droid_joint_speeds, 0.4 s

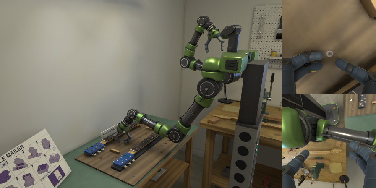R joints 14 93 114 9 104 -9, 222 -274 1547, -17 4 -98, 99 0 -17, 90, tips 0 -54 146, 12 53 147, -12 53 147. L joints 3 23 83 -27 -71 -141, 667 297 885, 5 4 -100, 76 65 6, 24, tips 0 21 130, 12 -20 131, -12 -20 131. Torso joints 636. Base. Camera -280 1441 1672, 54 -79 -27, -82 -57 1

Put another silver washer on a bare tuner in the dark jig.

[0.00, 0.00, 0.00, 0.00, 0.00, 0.00, 0.29, 0.000, 0.000, 0.000, 0.000, 0.000, 0.000, 0.000, 0.000, 0.000, 0.01, -0.01, -0.05, 0.00, 0.05, 0.02, 0.81, 0.000, 0.000, 0.000, 0.000, 0.000, 0.000, 0.000, 0.000, 0.000, 0.000, 0.000, 0.000, 0.000]
